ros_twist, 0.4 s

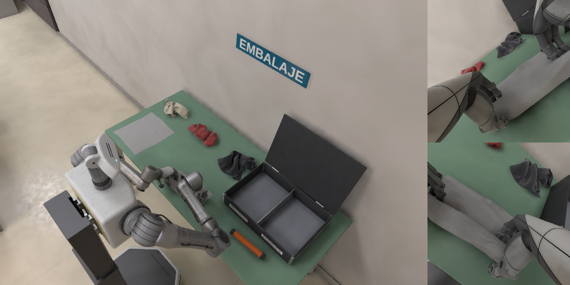R 471 -46 36, -44 -2 -90, 90 5 -44, 56, tips 13 15 134, 25 87 135, 7 88 135, -12 87 131. L 462 146 30, 11 0 -99, -99 -4 -11, 33, tips 14 -23 135, 25 -72 136, 6 -73 136, -11 -64 132. Base. Camera -128 -791 1603, 47 47 -75, 73 -69 2

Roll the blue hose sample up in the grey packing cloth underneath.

right_twist: {linear: {x: 0.004, y: -0.001, z: -0.002}, angular: {x: 0.02, y: -0.35, z: 0.00}}
right_gripper: {position: 0.056}
right_thumb: {thumb_x: 0.000, thumb_y: 0.000, thumb_z: 0.000}
right_index: {index_x: 0.000, index_y: 0.000, index_z: 0.000}
right_middle: {middle_x: 0.000, middle_y: 0.000, middle_z: 0.000}
right_ring: {ring_x: 0.000, ring_y: 0.000, ring_z: 0.000}
left_twist: {linear: {x: 0.008, y: 0.000, z: 0.004}, angular: {x: -0.01, y: 0.40, z: 0.00}}
left_gripper: {position: 0.018}
left_thumb: {thumb_x: 0.002, thumb_y: -0.012, thumb_z: -0.005}
left_index: {index_x: -0.002, index_y: 0.006, index_z: 0.000}
left_middle: {middle_x: 0.000, middle_y: 0.000, middle_z: 0.000}
left_ring: {ring_x: 0.000, ring_y: 0.000, ring_z: 0.000}
cmd_vel: {linear: {x: 0.000, y: 0.000}, angular: {z: 0.000}}
